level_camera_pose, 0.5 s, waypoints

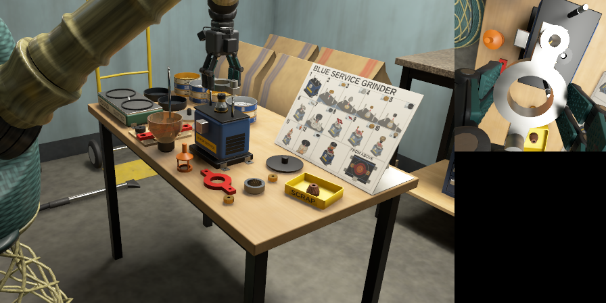R -8 353 1256, 0 100 -1, 82 1 57, 78. Base. Camera 611, 1 41 91, 100 -2 0
R498588564500600499582501557078 B500500500

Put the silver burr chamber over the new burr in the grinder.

R498593578500600500582500557073
